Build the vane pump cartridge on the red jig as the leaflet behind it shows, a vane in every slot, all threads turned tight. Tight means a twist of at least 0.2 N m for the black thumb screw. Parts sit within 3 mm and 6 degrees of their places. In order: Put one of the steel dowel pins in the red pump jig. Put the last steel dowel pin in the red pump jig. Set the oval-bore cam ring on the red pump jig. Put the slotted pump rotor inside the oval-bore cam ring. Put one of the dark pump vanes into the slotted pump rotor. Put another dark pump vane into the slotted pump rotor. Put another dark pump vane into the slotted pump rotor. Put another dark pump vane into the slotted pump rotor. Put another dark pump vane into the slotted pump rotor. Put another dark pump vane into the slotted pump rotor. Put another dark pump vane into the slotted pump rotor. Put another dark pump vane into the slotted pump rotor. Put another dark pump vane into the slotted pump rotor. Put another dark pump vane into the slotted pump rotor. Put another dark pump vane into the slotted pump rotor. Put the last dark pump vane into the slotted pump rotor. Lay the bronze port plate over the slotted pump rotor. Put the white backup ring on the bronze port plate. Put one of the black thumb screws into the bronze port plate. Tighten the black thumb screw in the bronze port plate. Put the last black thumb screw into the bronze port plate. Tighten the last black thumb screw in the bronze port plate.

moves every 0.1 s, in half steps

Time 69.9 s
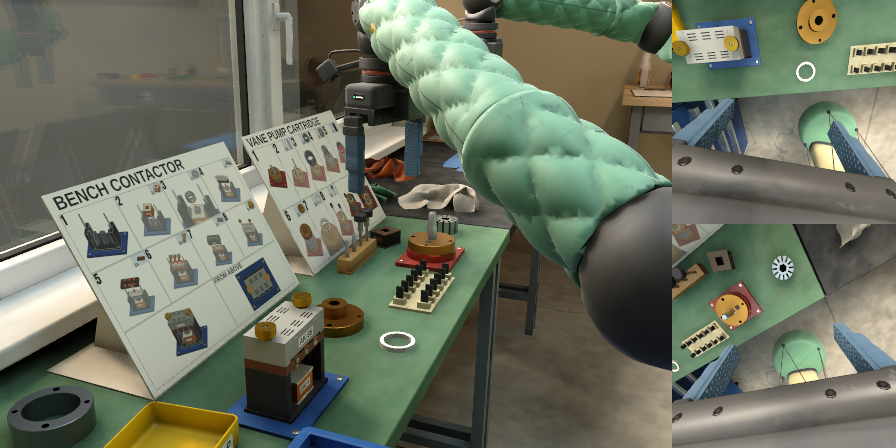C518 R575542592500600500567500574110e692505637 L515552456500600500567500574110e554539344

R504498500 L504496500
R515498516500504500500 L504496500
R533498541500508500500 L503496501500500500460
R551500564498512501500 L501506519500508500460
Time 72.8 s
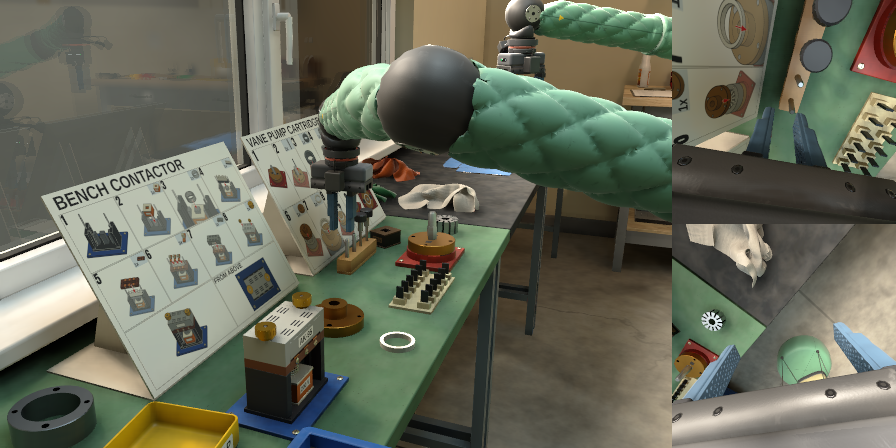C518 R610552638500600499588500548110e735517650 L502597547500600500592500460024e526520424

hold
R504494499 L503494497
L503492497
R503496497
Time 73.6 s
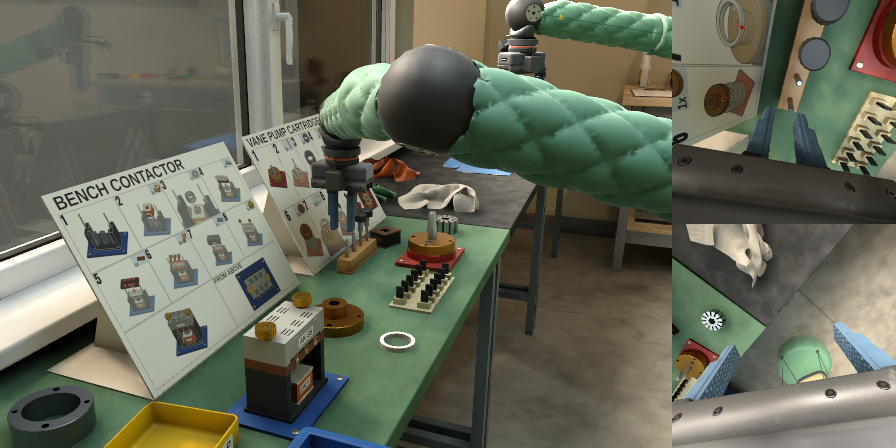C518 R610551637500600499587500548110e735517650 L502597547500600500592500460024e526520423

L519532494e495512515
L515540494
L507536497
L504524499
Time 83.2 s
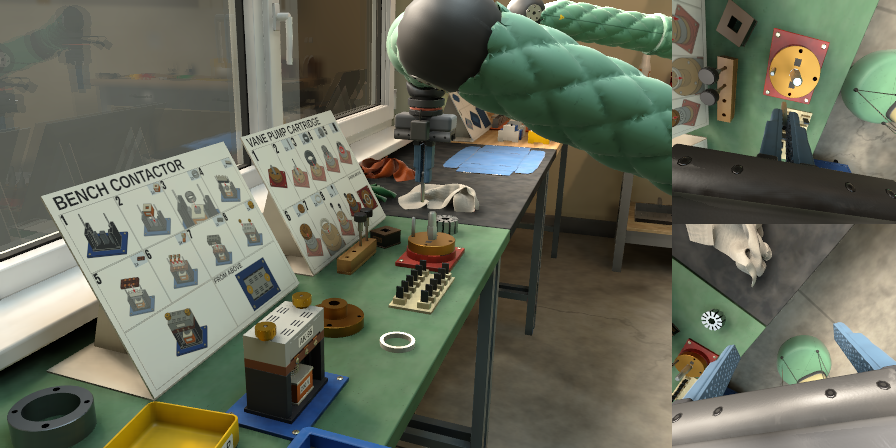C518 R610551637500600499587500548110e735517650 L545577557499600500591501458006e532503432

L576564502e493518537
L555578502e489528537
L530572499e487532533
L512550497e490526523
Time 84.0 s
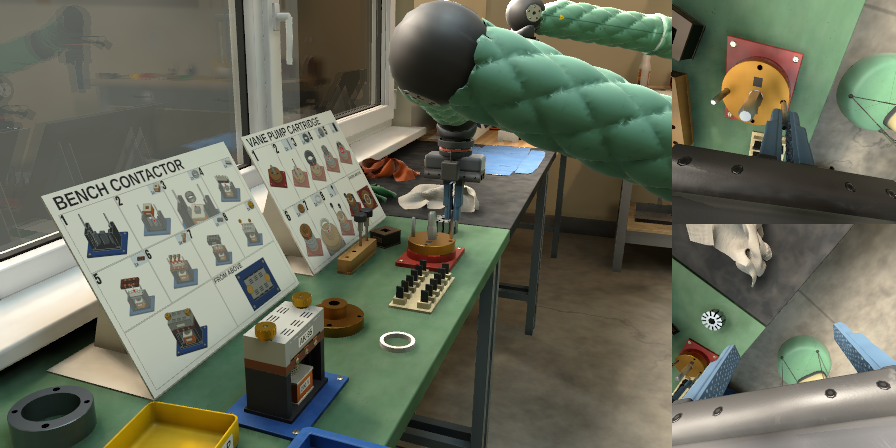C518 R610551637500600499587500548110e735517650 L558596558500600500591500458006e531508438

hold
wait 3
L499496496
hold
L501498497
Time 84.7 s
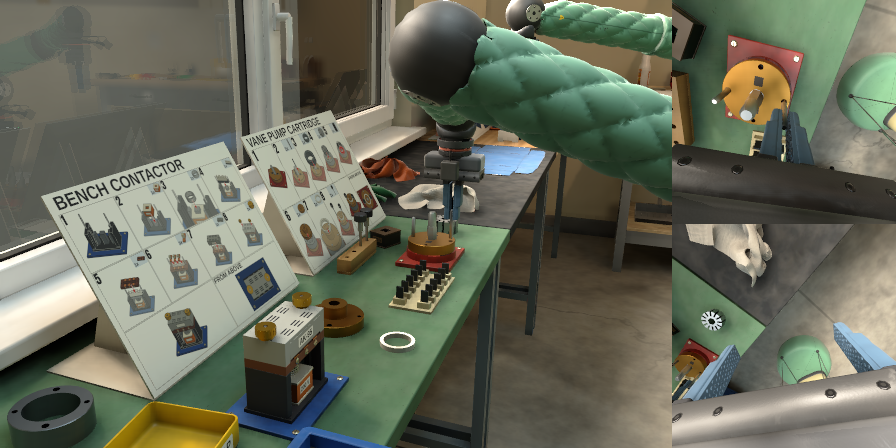C518 R610551637500600499587500548110e735517650 L558596557500600500591500458006e530508438

hold
hold
L501502497
L501506497
L501508497
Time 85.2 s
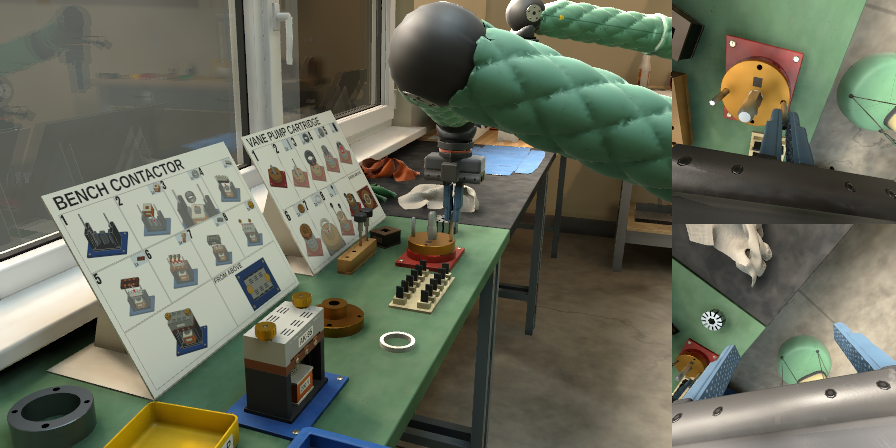C518 R610551638500600499587500548110e735517650 L558597557500600500591500458006e530509438

L499506498
L499506498
L501506497
L501508497
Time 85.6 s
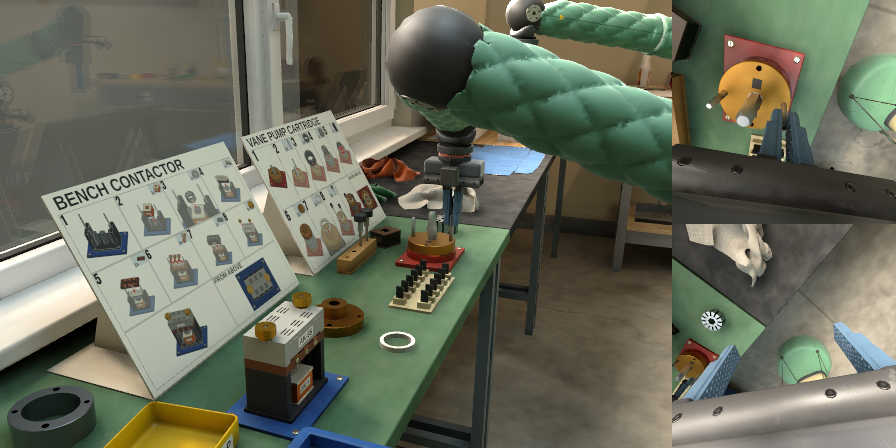C518 R610551638500600499587500548110e735517650 L558599557500600500591500458006e530510438

L501508497
L501508497
L501506497
L501506497500498500500
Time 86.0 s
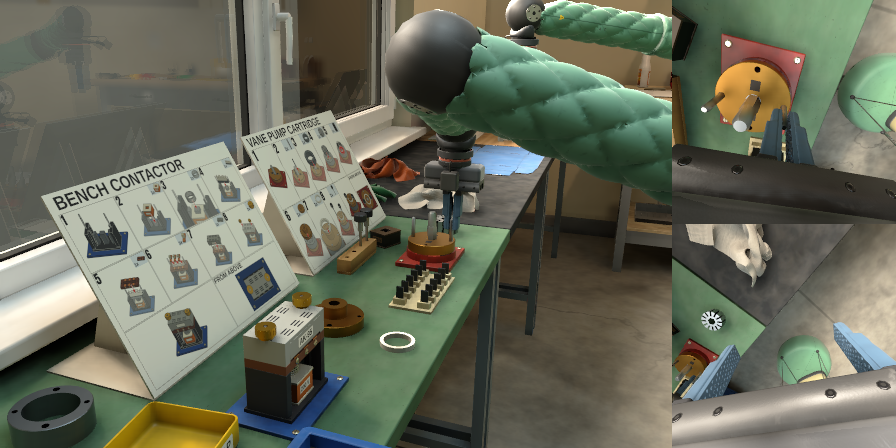C518 R610551638500600499587500548110e735517650 L558601557500600500591500458006e529511439

L501506497
hold
hold
L501498497500500500518
hold
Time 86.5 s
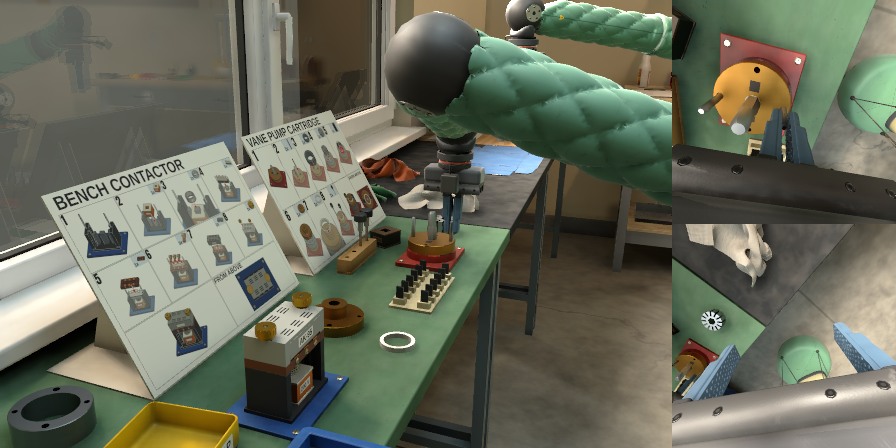C518 R610551638500600499587500548110e735517650 L558602557500600500591500459006e529511439

hold
hold
L499492498
L499468498e504490505
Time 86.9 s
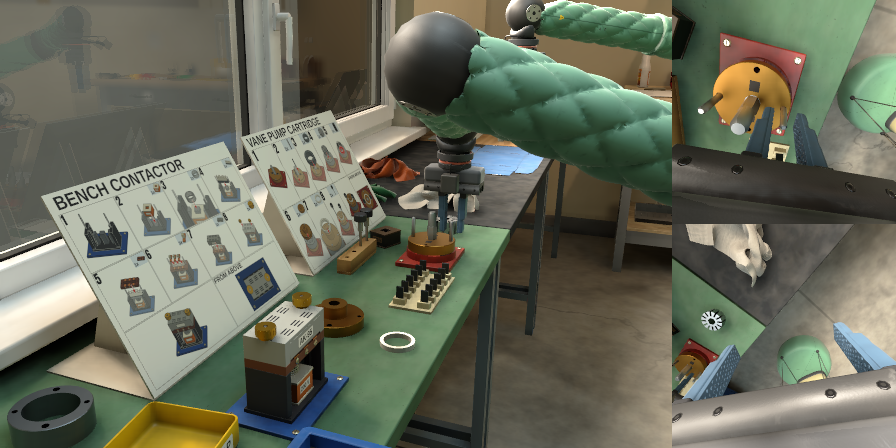C518 R610551638500600499587500548110e735517650 L558602557500600500591500459024e529511439

L501444497e507480501
L500436496e507482495
L490442487500500500540e504490488
L467460459500500500540e499502460
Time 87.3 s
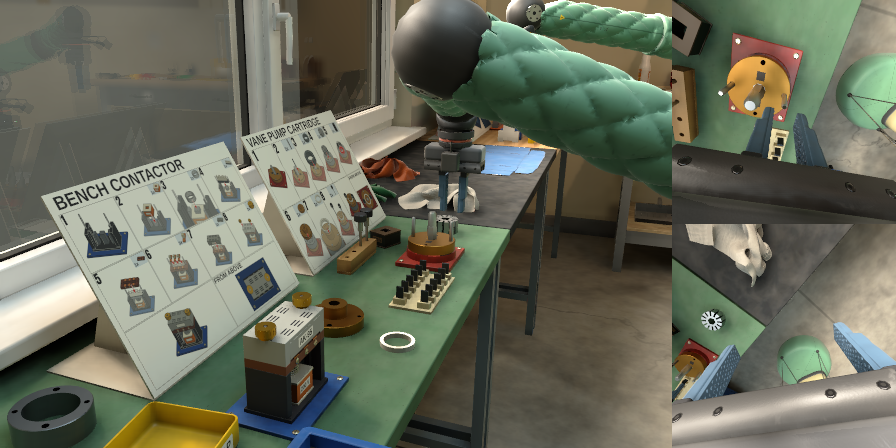C518 R611551638500600499587501548110e735517650 L557590556500600500591500459024e531506435

L444478434500500500540e493514429
L429488414500500500540e491528413
L424488407500500500540e495530407
L425488409500500500540e499530412
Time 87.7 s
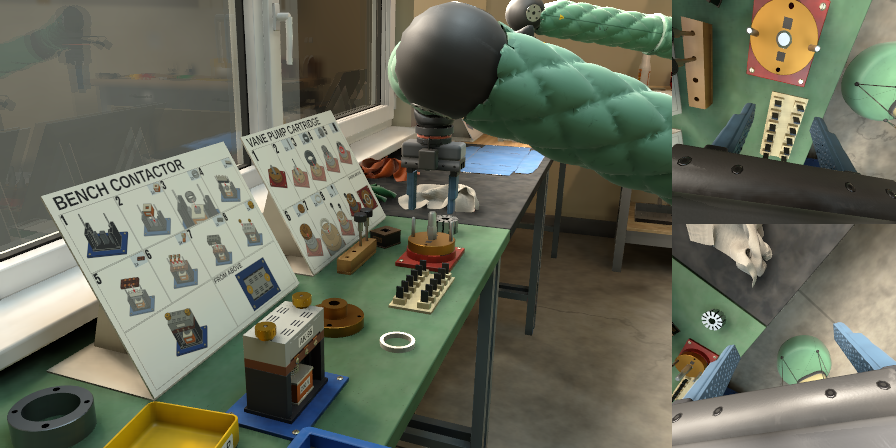C518 R610551637500600499587500548110e735517650 L542586540500600500591500459075e531510415

L425488409500498500535e503532415
L426488411e505534421
L426486411e508534424
L425488409e510534429
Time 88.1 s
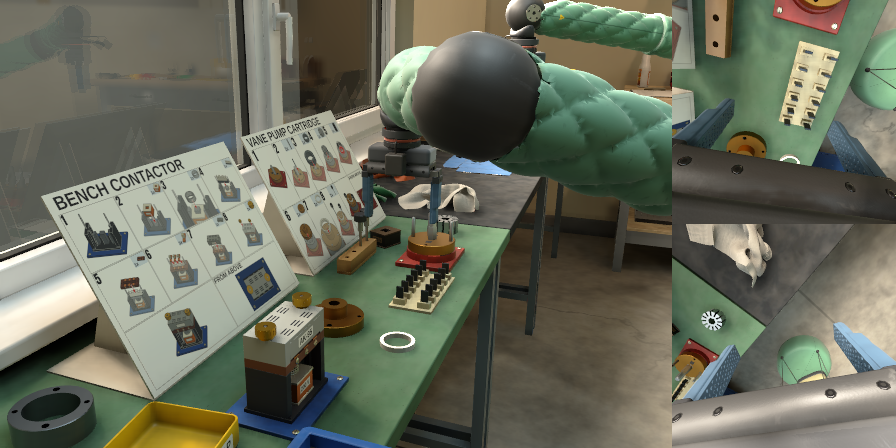C518 R610551637500600499588500548110e735517650 L526584520500600500591500459110e533517394

L425488409e512534433
L426486411e513532441
L427486413e513530447
L427486413e514532449
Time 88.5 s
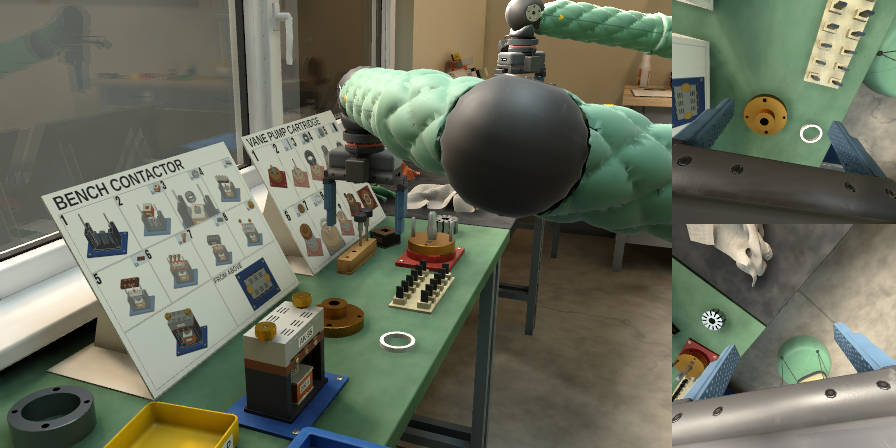C518 R610551637500600500587500548110e735517650 L508582500500600500591500459110e537525376

L427484413498498501500e514530454
L427486413e514526460
L427486413e514524464
L427486413e513526467
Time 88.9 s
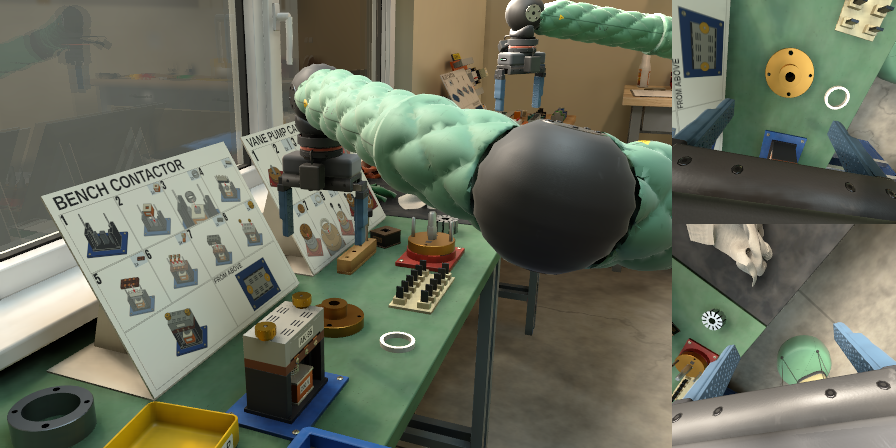C518 R610551637500600500587500548110e735517650 L491580480501600500592499460110e541532364

L427486415e509524475
L427488413e509520479
L425490414499498503500e510514481
L422492413e504512490
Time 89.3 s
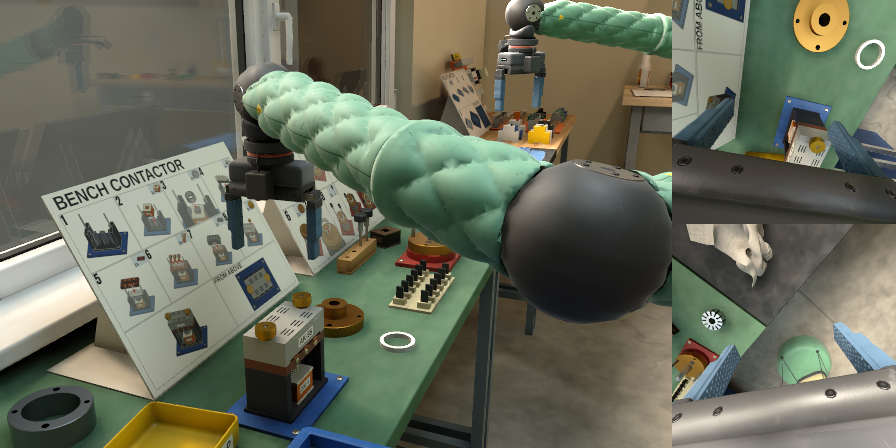C518 R610551637500600500587500548110e735517650 L474578461500600500592500461110e545538356

L424494416e502508495
L422496417e500502500
L421498420
L420504422
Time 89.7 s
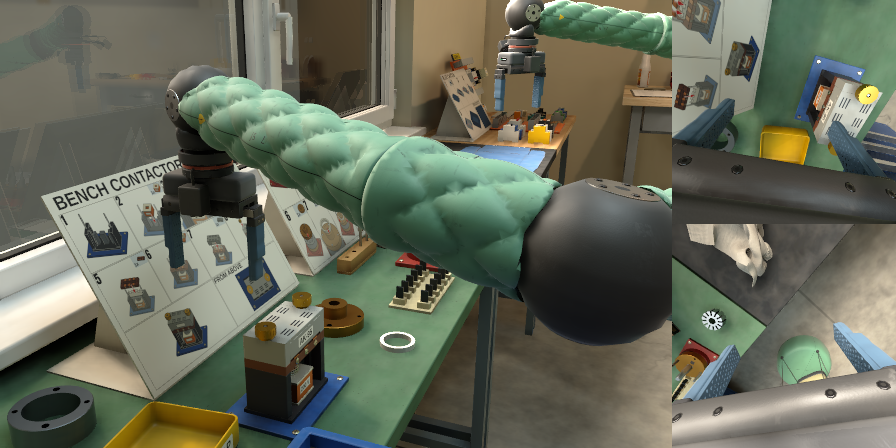C518 R610551637500600500587500548110e735517650 L456578442500600500592500461110e546540354

L416510424500498500500
L410516430e478484537
L407522438499498503500e474478547
L406530449e464480562
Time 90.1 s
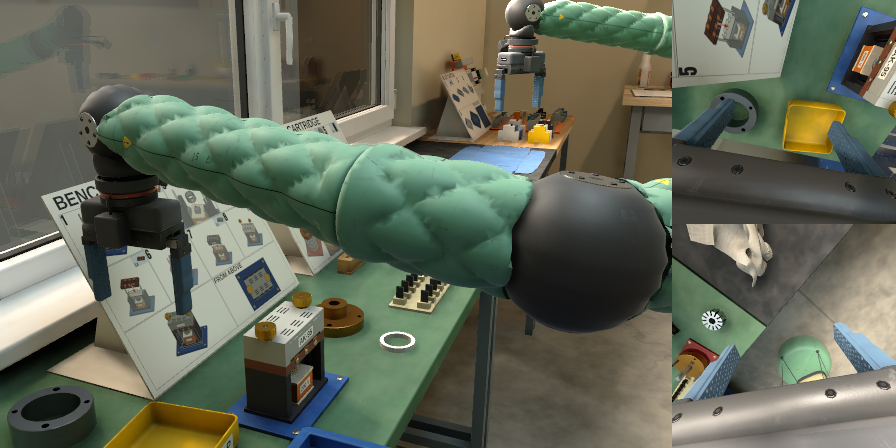C518 R610551637500600500587500548110e735517650 L436583427501600500592499462110e543539359

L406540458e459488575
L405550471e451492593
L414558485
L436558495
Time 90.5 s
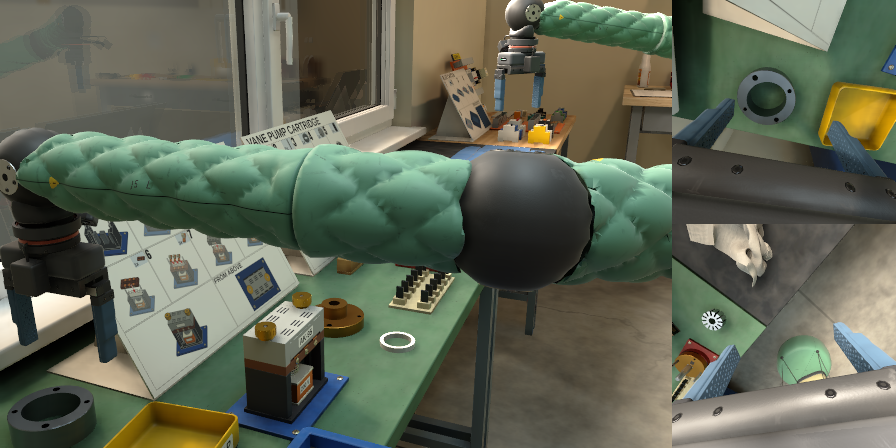C518 R610551637500600500587500548110e735517650 L416594419501600500593499462110e535538374

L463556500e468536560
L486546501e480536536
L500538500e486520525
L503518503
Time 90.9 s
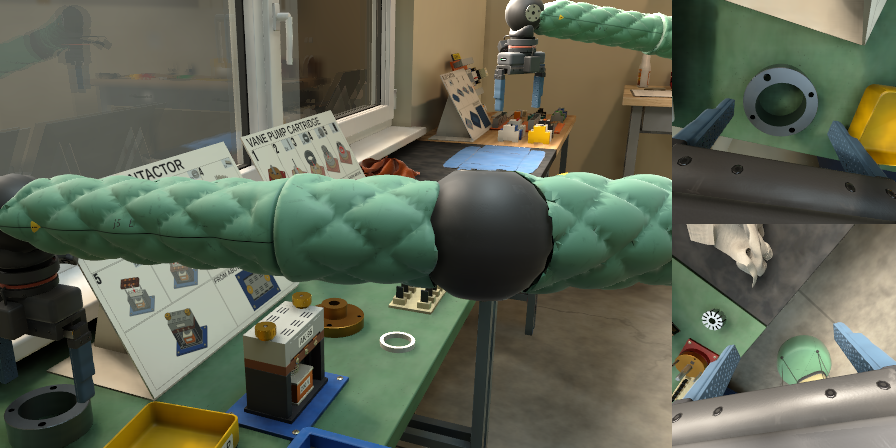C518 R610551637500600500587500548110e735517650 L410605419500600500593500462110e532543379

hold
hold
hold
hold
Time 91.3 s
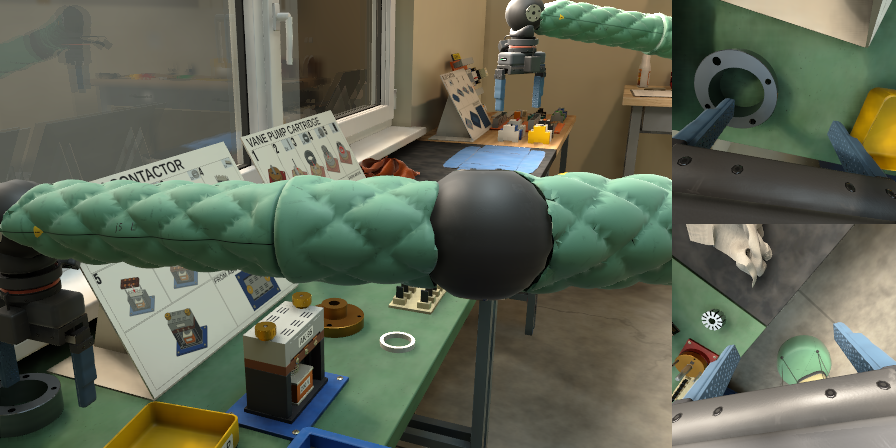C518 R610551637500600500588500548110e735517650 L410606419500600500593500462110e531543379

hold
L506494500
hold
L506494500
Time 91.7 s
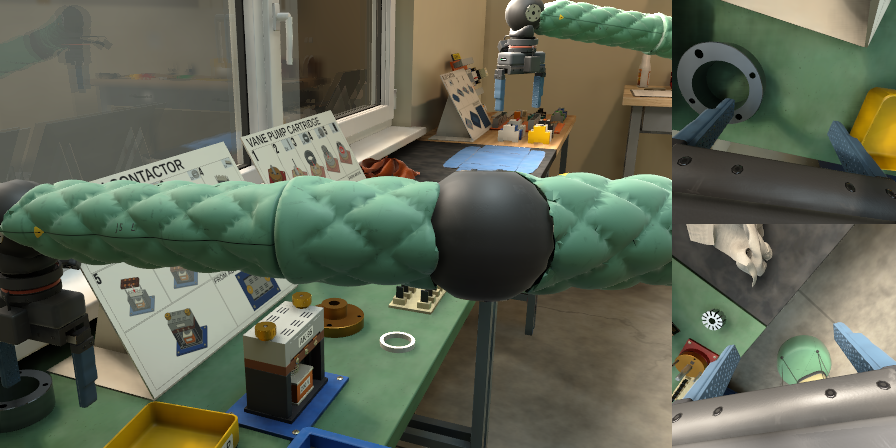C518 R610551637500600500587500548110e735517650 L411606419500600500593500462110e532543379

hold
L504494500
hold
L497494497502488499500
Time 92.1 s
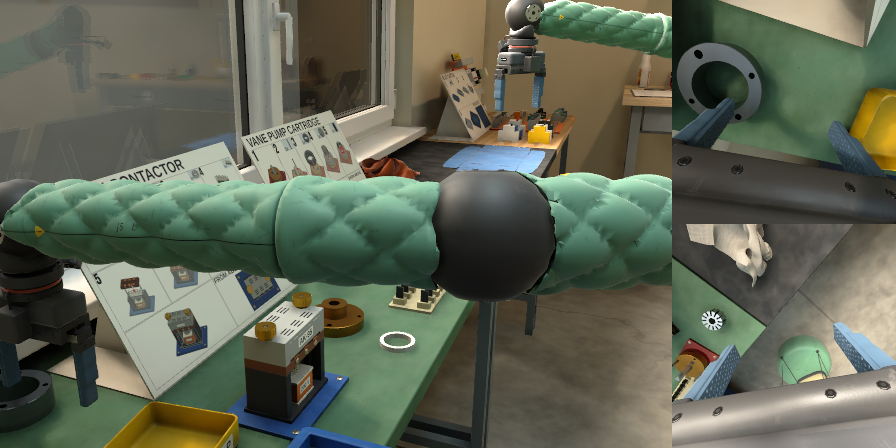C518 R610551637500600500587500548110e735517650 L411606419500600500593500463110e532543379

L480494493504466499500
L469494493506448500500
L470492499508440499500
L473492502509434501500
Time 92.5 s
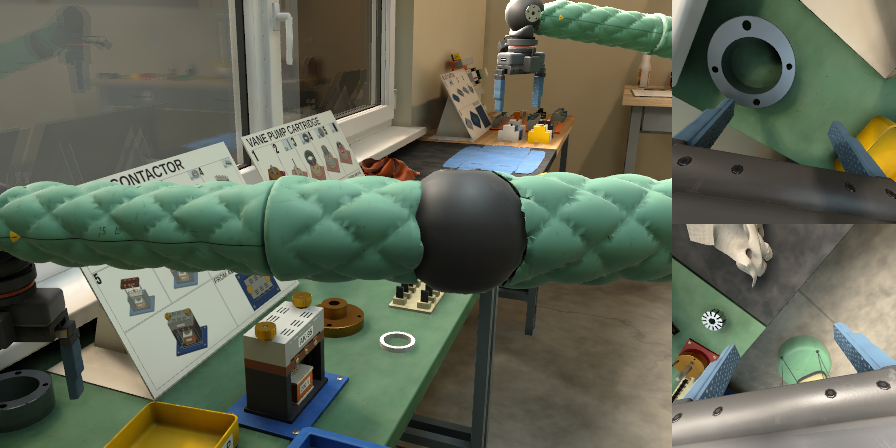C518 R610551637500600500587500548110e735517650 L404606418500600505600500503110e529544386

L474492510508430503500e478508558
L478492511508432503500e482504552
L478490515508432503500
L478492520509432505500
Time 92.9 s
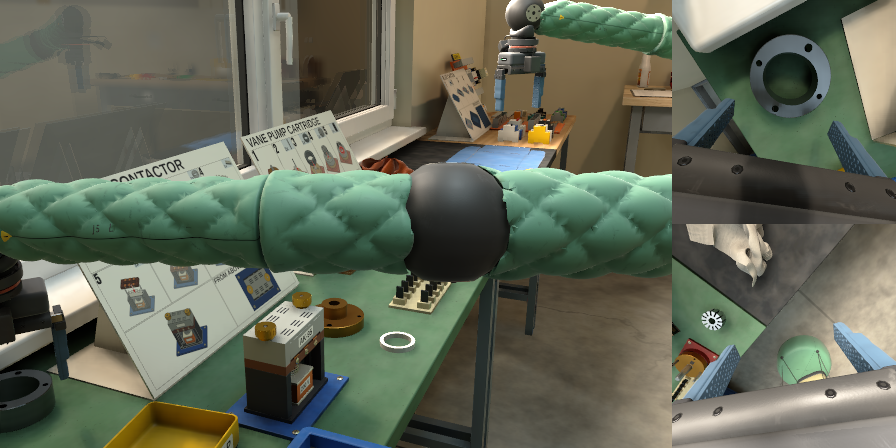C518 R610551637500600500587500548110e735517650 L398605421494599510585500553110e527544392

L479496528507432506500
L485498532505440507500
L491500536504458505500
L497498529503476503500
